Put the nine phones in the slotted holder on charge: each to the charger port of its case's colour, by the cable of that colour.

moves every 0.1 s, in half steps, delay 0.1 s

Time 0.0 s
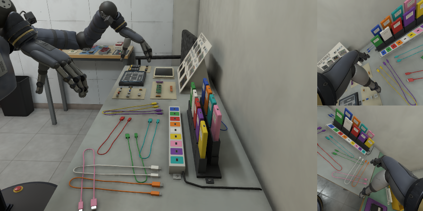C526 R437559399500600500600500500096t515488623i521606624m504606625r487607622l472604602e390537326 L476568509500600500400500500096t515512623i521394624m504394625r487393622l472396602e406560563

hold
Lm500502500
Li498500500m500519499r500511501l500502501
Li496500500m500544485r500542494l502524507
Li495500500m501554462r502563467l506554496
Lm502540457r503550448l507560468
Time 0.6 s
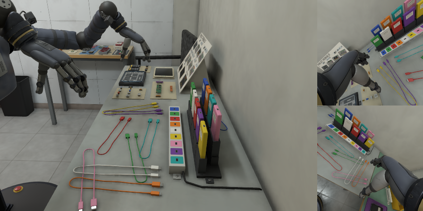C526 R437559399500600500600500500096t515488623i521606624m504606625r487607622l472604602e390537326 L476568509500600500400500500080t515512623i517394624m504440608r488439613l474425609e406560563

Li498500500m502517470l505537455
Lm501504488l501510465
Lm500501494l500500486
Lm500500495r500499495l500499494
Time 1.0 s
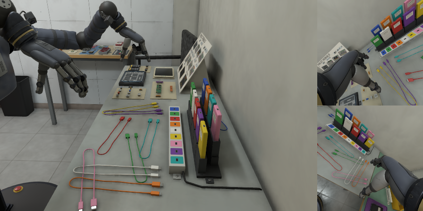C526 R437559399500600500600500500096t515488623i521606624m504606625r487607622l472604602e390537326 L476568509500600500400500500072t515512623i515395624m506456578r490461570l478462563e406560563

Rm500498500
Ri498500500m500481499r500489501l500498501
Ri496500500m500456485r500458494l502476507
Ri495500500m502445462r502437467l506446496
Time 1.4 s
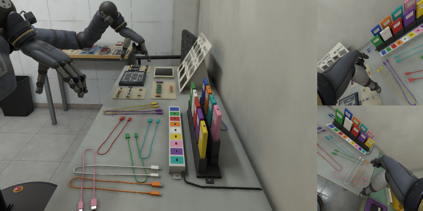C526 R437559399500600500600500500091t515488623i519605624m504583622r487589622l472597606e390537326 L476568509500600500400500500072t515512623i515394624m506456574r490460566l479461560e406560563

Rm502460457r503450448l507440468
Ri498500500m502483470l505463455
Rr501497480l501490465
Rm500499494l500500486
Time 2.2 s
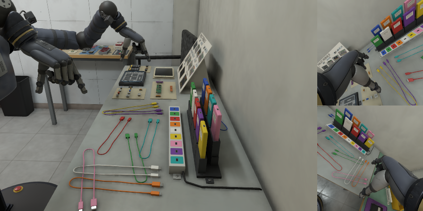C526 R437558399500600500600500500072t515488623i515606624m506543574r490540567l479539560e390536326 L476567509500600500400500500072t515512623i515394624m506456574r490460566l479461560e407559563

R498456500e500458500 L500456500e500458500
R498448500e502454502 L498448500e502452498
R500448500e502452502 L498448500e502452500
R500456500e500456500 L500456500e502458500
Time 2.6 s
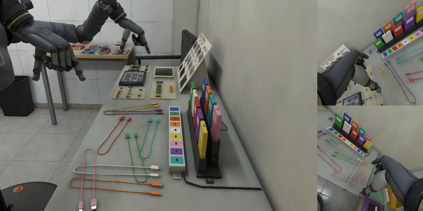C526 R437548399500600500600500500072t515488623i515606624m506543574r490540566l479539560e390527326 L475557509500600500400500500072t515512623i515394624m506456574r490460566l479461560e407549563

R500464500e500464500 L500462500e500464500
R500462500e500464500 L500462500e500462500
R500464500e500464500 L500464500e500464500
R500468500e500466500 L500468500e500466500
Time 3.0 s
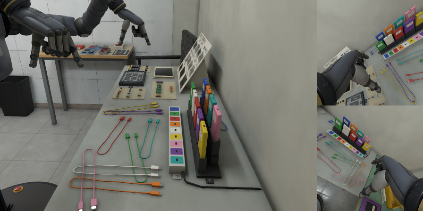C526 R437540399500600500600500500072t515488623i515606624m506543574r490540566l479539560e390519326 L476549509500600500400500500072t515512623i515394624m506456574r490460566l479461560e407541563

R500468500e500466500 L500468500e500466500
R500466500e500464500 L500466500e500464500
R500462500e500462500 L500462500e500462500
R500464500e500464500 L500464500e498464500
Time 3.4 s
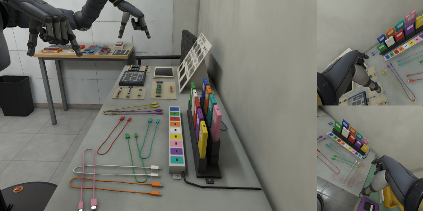C526 R437532399500600500600500500072t515488623i515606624m506543574r490540566l479539560e390511326 L476541509500600500400500500072t515512623i515394624m506456574r490460566l479461560e407534563

R500474500e498466498 L500474500e496468502
L500488500
R498498500
hold
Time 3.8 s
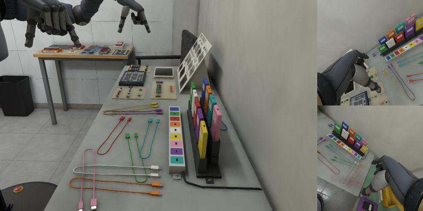C526 R437529399500600500600500500072t515488623i515606624m506543574r490540566l479539560e390507326 L476538509500600500400500500072t515512623i515394624m506456574r490460566l479461560e406530563

L500498500
R500498500
R500502500t500504501i500496501 L496500500t500496501i500504501
R508516496500494500500t500512501i500489501 L484514503500506500500t500488502i500511502
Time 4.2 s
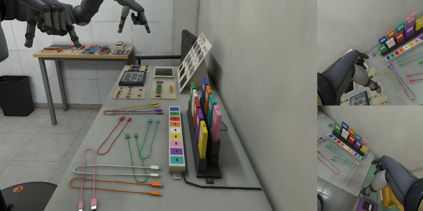C526 R437530399500600500600500501067t515490624i515602625m506543574r490540566l479539560e390507326 L475538509500600500400500500068t515510624i515398625m506456574r490460566l479461560e406530563

R514536491500488500500i500488501 L472530503500514500500t500489501i500512501
R515558487500476500500t500511499i500487495 L456544506500524500500t500489499i500513495
R513572485500466500500t500510494i500487487 L444556509500534500500t500490494i500511490
R509578484500458500500t500513486i500487483 L438562509500542500500t500489487i501513483
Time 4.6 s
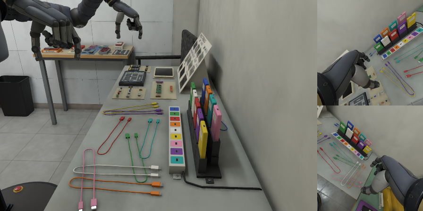C526 R440540397499600500599501517044t515504623i515585619m506543574r490540566l479539560e383513322 L467547510500600500401500517045t515496623i515414620m506456574r490460566l479461560e397534571

R505582484500454498500t501511484i501490488 L436564509500546500500t501489484i501511487
R507586484502452498500t501510488i501490495 L434566509500548500500t501490488i501510493
R511584481502452500500t501512494i501490499 L434566509498548502500t501487494i501510499
R513578483500458500500t501510498i501495500 L440562509498542502500i500505500
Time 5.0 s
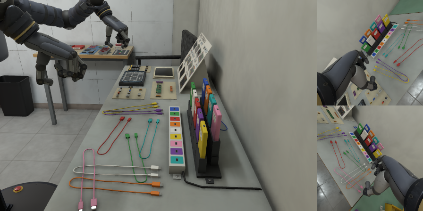C526 R442558394500600500587500549023t517519607i517571608m506543574r490540566l479539560e373519317 L453561512500600500413500549024t517481607i517429608m506456574r490460566l479461560e380536580

R513568485500468500500t500503500i500497500 L450554508500532500500t500496499i500504500
R510552490500478500500 L462540506500520500500
R506534492500488498500t500499500 L474528505500512500500
R502518496500494498500t500503500i500499500 L486514503t500498500
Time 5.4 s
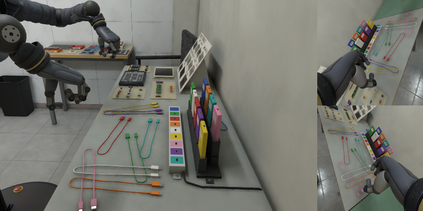C526 R444570391500600500577500564018t517523607i517568608m506543574r490540566l479539560e371521317 L445570513501600500423500564018t517477606i517432608m506456574r490460566l479461560e371534585

Rt500504499i501495498m500500499r500500499l500500499 L494504500500502502500
Rt500502500i500499500m500501500r500501500l501500500 Lt500498499i501505498m500500499r500500499l500500499
Rt501504499i501496499m500500499r500500499l500500499 Lt500499500i500500499m500500501r499500500l501500500
Rt501500500i499502501m500500501r500500501l500500501 Li500499500m500500501r499500500 B501500500
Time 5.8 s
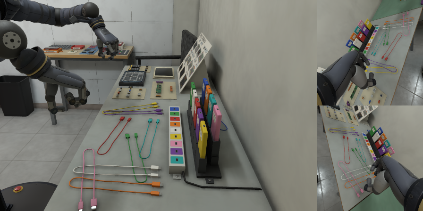C526 R444571391500600500576500564013t517527606i518566607m506544573r490540566l479539559e371521317 L444571513500600500423500564014t517474606i518435607m506457574r490460566l479461559e370534585

Rt500499500 Lr500500501 B508500499
R500500500 B521500498
Ri500501500 B537500496
B549500494
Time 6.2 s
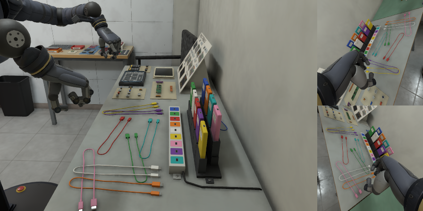C526 R451570390501600500577499564014t517526606i517567608m506543574r490540566l478539560e378521317 L451570513500600500424500565014t517474607i517433607m506457575r490460567l479461560e379534585

Lr500500499 B556500492
B559499492
B558499493
B551500495
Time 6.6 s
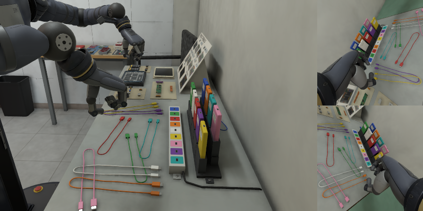C526 R475571387500600500578500562014t517526606i517568608m506543574r490540567l478539560e399521316 L478571510500600500425500566014t517474607i517433607m506457575r490460566l479461560e407534583

B540500497
B526500497
B511500498
hold
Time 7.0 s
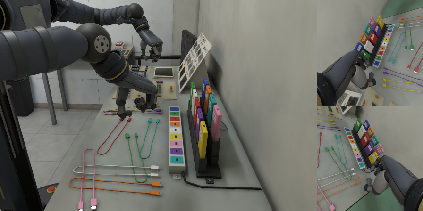C526 R488571386500600500579500562014t517526606i517568608m506543574r490540567l478539560e411521315 L492571508499600500426499567014t517474607i517433607m506457575r490460566l479461560e420534583

hold
hold
hold
hold
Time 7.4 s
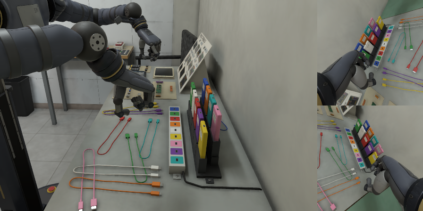C526 R486571386500600500579500562014t517526606i517568608m506543574r490540567l478539560e410521315 L490571508500600500426500567014t517474607i517433607m506457575r490460566l479461560e419534583

hold
hold
E500502
E503518
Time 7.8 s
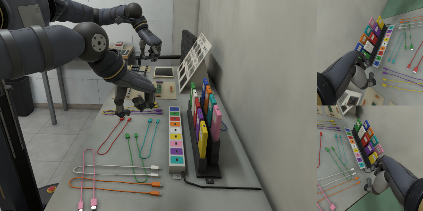C526 R486571386500600500579500562014t517526606i517568608m506543574r490540567l478539560e410521315 L490570508500600500426500567014t517474607i517433607m506457575r490460566l479461560e419534583

E506544
E510567
E510572
E508555
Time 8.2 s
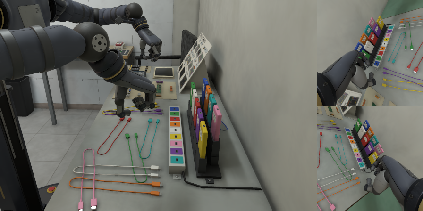C526 R487571386500600500579500562014t517526606i517568608m506543574r490540567l478539560e410521315 L491571508500600500426500567014t517474607i517433607m506457575r490460566l479461560e419534583

hold
hold
hold
hold
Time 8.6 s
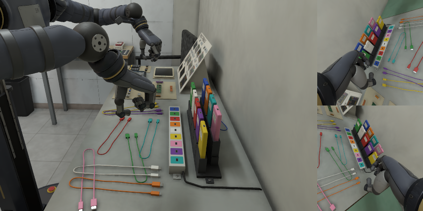C526 R487571386500600500579500562014t517526606i517568608m506543574r490540567l478539560e410521315 L491571508500600500426500567014t517474607i517433607m506457575r490460566l479461560e419534583

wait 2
R482508515500492498500t500502500i500497500 L504510514500496496500
R465516531500482498500t500505500i500495500 L509520530498490492500
R446524548500468496500 L511530544498484486500
R434526558500456494500 L514536554495478480500
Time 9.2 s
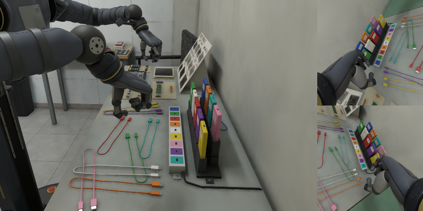C526 R482573390501600500573499568010t517529606i518564608m506543574r490540567l478539560e410522315 L492573512504600499423503563014t517474607i517433607m506457575r490460566l479461560e414531585

R430532560500446494500t500502500 L516540560495472476500
R432534560498438494500t501502499i501494498m500500499r500500499l500500499 L516540560495468474500
R438538558498436492500t501500500i500499500m500501500 L516538554495472476500
R442542554500434492500t501503498i501495498m500500499 L514534548495480480500
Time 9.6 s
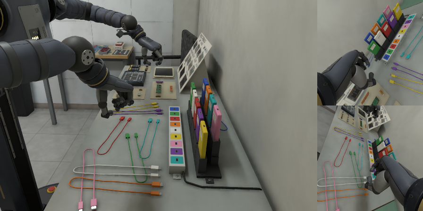C526 R467580403507600500539497592004t518532606i518560607m506543574r490540566l478539560e412525316 L496582525521598499413519546014t517474607i517433607m506457575r490460566l479461560e405524588

R442546552500434492500t500499501i500502501m500500501 L511526538498486486500
R442550550500436492500 L509518526500492492500
R440554550500436494500e545532525 L504510512500496496500
R440558550500436494500
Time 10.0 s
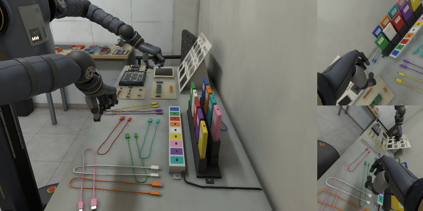C526 R455590414512599504492497600005t518532606i518562608m506543574r490540566l478539559e420532320 L499587532529596499412528538014t517474607i517433607m506457575r490460566l479461560e403523589

R440566550500438492500
R442572550500442492500
R451574542498454494500
R461572533498468496500
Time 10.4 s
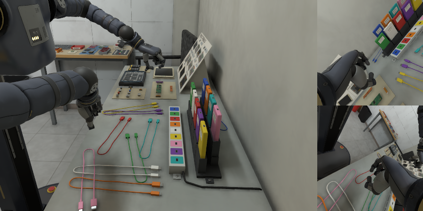C526 R443604425514599509450499587006t518532607i518562608m506543574r490540566l478539559e429543328 L499587532530595499411528537014t517474607i517433607m506457575r490460566l479461560e403523589

R475562521500484498500
R484550513
R492532506
R496518502
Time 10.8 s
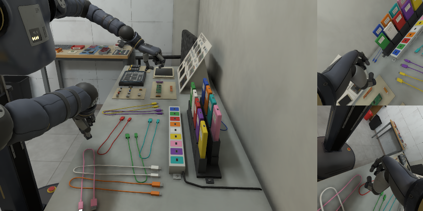C526 R438617430514598510441500581006t518532607i518562608m506543574r490540566l478539559e431550333 L499587532530596499411528537014t517474607i517433607m506457575r490460566l479461560e403523589

hold
R500502500
hold
hold
R500512500
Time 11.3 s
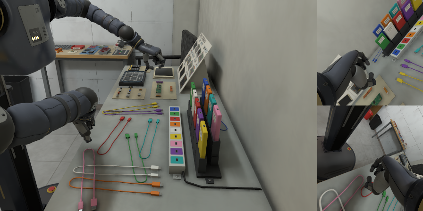C526 R438618430514598510442500581006t518532607i518562608m506543574r490540566l478539559e430550333 L499587532530596499411528537014t517474607i517433607m506457575r490460566l479461560e403523589

R500528500
R500542498
R500546498
R498542500
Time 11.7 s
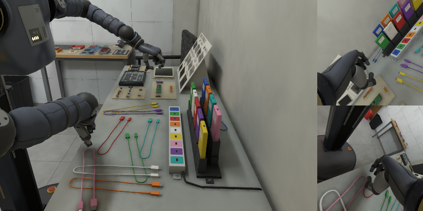C526 R438625430514598510442500581006t518532607i518562608m506543574r490540566l478539559e430553334 L499587532530596499411528537014t517474607i517433607m506457575r490460566l479461560e403523589

R500532500
R500522500
R500514500
R500508500
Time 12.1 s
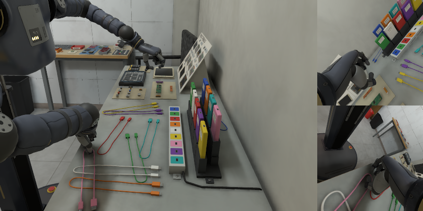C526 R438631430514598510442500581006t518532606i518561607m506543574r490540566l478539559e429555335 L499587532530596499411528537014t517474607i517433607m506457575r490460566l479461560e403523589

Ri499501501
hold
L502500500
hold
Rt500504500i500498501
Rt500505500i500497501
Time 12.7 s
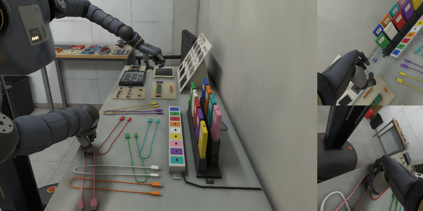C526 R438631430514598510442500581005t518532606i518561607m506543574r490540566l478539559e429556336 L499587532530596499411528537014t517474607i517433607m506457575r490460566l479461560e403523589

Ri500496501
R502506496
Ri500496501
Rt500501500
Rt500497500i500496501
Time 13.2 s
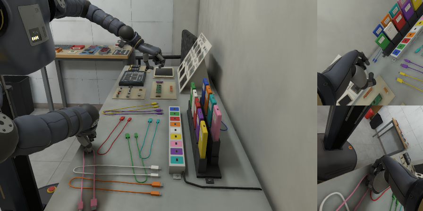C526 R437631430514598511442499581000t518537606i519557607m506543574r490540566l478539559e429556336 L499587532530595499411528537014t517474607i517433607m506457575r490460566l479461560e403523589

Ri500496501
Rt500497500i500496501
Ri501496500
Rt500501500i500500501
Rt500505498i500497498m500500499r500500499l501500499
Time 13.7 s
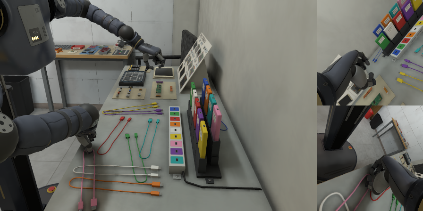C526 R437631430514598511442499581000t518534606i519554607m506543574r490540566l478539559e429556336 L499587532530595499411528537014t517474607i517433607m506457575r490460566l479461560e403523589

Rt501509496i501494497m500500497r500500497l501500497
Rt501511495i502491496
Rm500500497r500500497l501500497
Rm500500497r500500497
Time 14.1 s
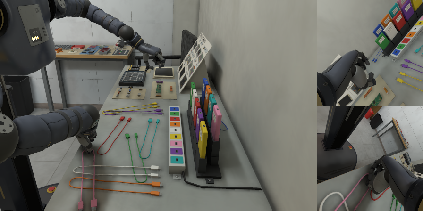C526 R438631430514598511442500581000t518538605i520552606m506543571r490540563l479539556e429556336 L499587532530596499411528537014t517474607i517433607m506457575r490460566l479461560e403523589

R500504496t500509495i500492496m500500497l500500498
R500500496m500500497r500500497l500500498
R500494496m500500497l500500498
R500482496t499510495m500500497r500501497l500501498e506486494
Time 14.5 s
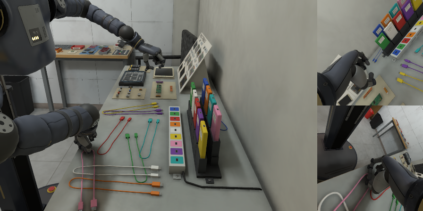C526 R438631430514598510442500581000t520538605i524550606m506543567r491540559l479539553e429555335 L499587532530596499411528537014t517474607i517433607m506457575r490460566l479461560e403523589

R500468496i497493496m500500497
R502452494t498507497i496496498m500500497l500501499
R504438492t499504498i497497499m500501498r499501499l500501499
R504422488t500505498i500496498
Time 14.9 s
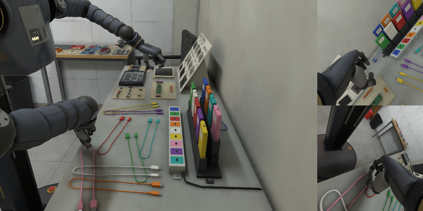C526 R438621428514598510442500581000t517538606i519551607m506544563r490541557l479541552e430550332 L499587532530596499411528537014t517474607i517433607m506457575r490460566l479461560e403523589

R503410484m500502499r499501499l500501499
R507402480t501506497i501495497r500501499
R511396478t501507496i501494496r500502499
R523396475t501508496i501493496
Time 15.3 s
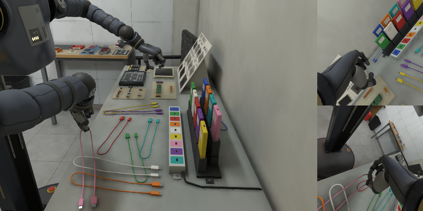C526 R440600424515598510442500581000t518538606i520551608m506546562r490542556l478542551e428540327 L499587532530596499411528537014t517474607i517433607m506457575r490460566l479461560e403523589

R533398471t501509495i501492495
R531400465t501510494i501491494e489442478
R523404459t501511493i501490493e481442479
R513418462
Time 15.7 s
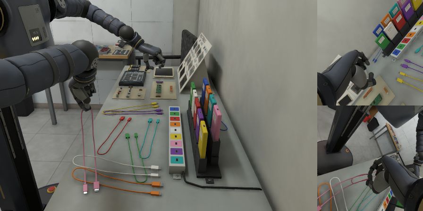C526 R445579417515598510442500581000t518539606i520551608m506546562r490543556l478542551e426528322 L499587532530596499411528537014t517474607i517433607m506457575r490460566l479461560e403523589

R505434466
R501450472
R499458478
R497464482
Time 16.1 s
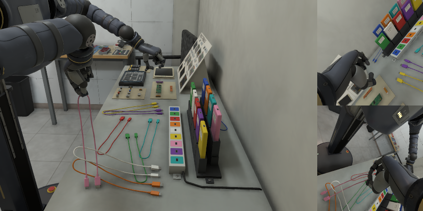C526 R446567411514598510442500581000t518539606i520551608m506546562r490543556l478542551e420522318 L499587532530596499411528537014t517474607i517433607m506457575r490460566l479461560e403523589

R493466482
R489466482
R487466484t501508496i501493496
R491468484t501505497i501495497
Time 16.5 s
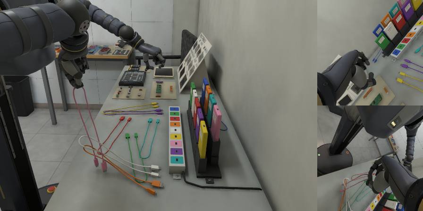C526 R444560407514598510442500581000t517539606i519551608m506546562r490543556l478542551e416519317 L499587532530596499411528537014t517474607i517433607m506457575r490460566l479461560e403523589

R496468486
R498480490
hold
hold
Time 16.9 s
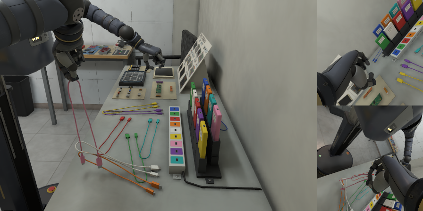C526 R443555405514598510442500581000t518539607i520551608m506546562r490543556l478542551e414518316 L499587532530596499411528537014t517474607i517433607m506457575r490460566l479461560e403523589

hold
hold
hold
R502460496
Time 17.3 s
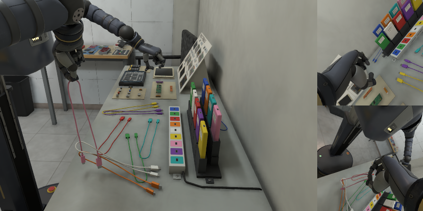C526 R443555405514598510442500581000t518539607i520551608m506546562r490543556l478542551e414518316 L499587532530596499411528537014t517474607i517433607m506457575r490460566l479461560e403523589

R504428490
R504444486
R502490486t500507497i500494497
R503554484t501508496i501493496
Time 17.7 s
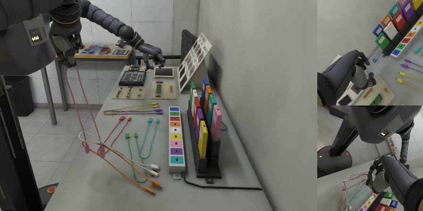C526 R444546403514598510442500581000t517539607i519551608m506546562r490543556l478542551e413516315 L499587532530596499411528537014t517474607i517433607m506457575r490460566l479461560e403523589

R503598482t501509495i501492495
R503578480t501510494i501490494
R503520480t499512493
R505444482t500512493i499490493
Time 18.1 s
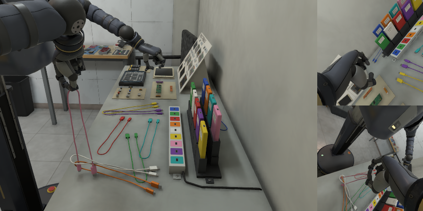C526 R445560399514598510442500581000t518539607i520551608m506546562r490543556l478542551e408518314 L499587532530596499411528537014t517474607i517433607m506457575r490460566l479461560e403523589

R503396482t501509495i501492495e504470498
R503420482t501508495i501493495
R503474482t501509494i502492494
R502536486t501510494i502491494
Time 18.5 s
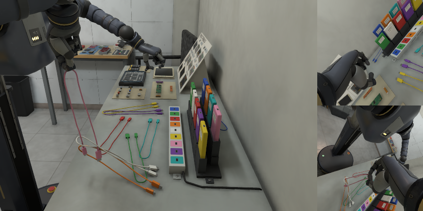C526 R446545395515598510442500581000t517539607i519551608m506546562r490543556l478542551e407515314 L499587532530596499411528537014t517474607i517433607m506457575r490460566l479461560e403523589

R502570494t502511493i503490493
R500558500t502513492i503489492
hold
hold
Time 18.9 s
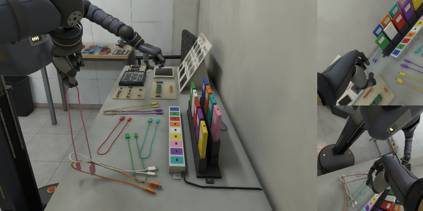C526 R446556394514598510442500581000t517539607i519551608m506546562r490543556l478542551e405516313 L499587532530596499411528537014t517474607i517433607m506457575r490460566l479461560e403523589

R498498500t501509495i502492495
Rt501506496i501494496
hold
hold
